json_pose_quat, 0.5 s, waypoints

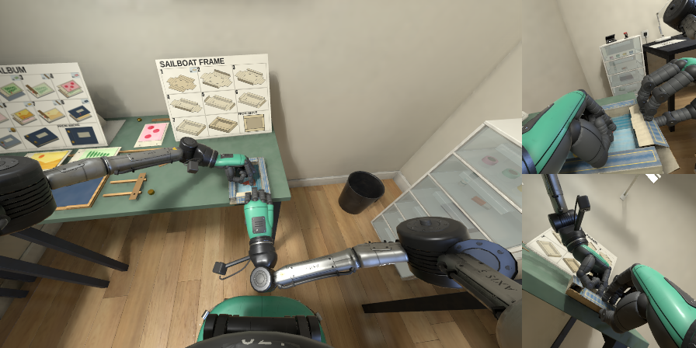R 436 37 25, 84 11 -54, 53 6 84, 11, tips 13 30 124, 20 54 123, 4 57 122, -13 57 120, -27 61 110. L 507 46 13, -28 -47 -84, -36 86 -36, 0, tips 21 -44 80, 17 -50 125, 6 -44 74, -10 -40 66, -22 -39 60. Base. Head 1 41. Camera 153 2 491, 64 1 -77, 1 -100 0
{"right": {"position": [0.436, 0.037, 0.025], "rotation": [0.316, 0.581, 0.656, 0.364], "gripper": 0.011, "thumb": [0.013, 0.030, 0.124], "index": [0.020, 0.054, 0.123], "middle": [0.004, 0.057, 0.122], "ring": [-0.013, 0.057, 0.120], "little": [-0.027, 0.061, 0.110]}, "left": {"position": [0.507, 0.046, 0.013], "rotation": [0.180, 0.146, -0.948, 0.219], "gripper": 0.000, "thumb": [0.021, -0.044, 0.080], "index": [0.017, -0.050, 0.125], "middle": [0.006, -0.044, 0.074], "ring": [-0.010, -0.040, 0.066], "little": [-0.022, -0.039, 0.060]}, "base": [0.000, 0.000, 0.000], "head": [0.013, 0.716]}

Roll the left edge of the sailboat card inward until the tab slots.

{"right": {"position": [0.442, 0.038, 0.035], "rotation": [0.290, 0.595, 0.670, 0.337], "gripper": 0.003, "thumb": [0.014, 0.031, 0.124], "index": [0.020, 0.055, 0.122], "middle": [0.004, 0.058, 0.122]}, "left": {"position": [0.503, 0.046, -0.006], "rotation": [0.183, 0.147, -0.950, 0.207], "thumb": [0.021, -0.045, 0.080], "index": [0.016, -0.051, 0.125], "middle": [0.006, -0.044, 0.075], "little": [-0.023, -0.039, 0.059]}, "base": [0.000, 0.000, -0.001], "head": [0.015, 0.716]}
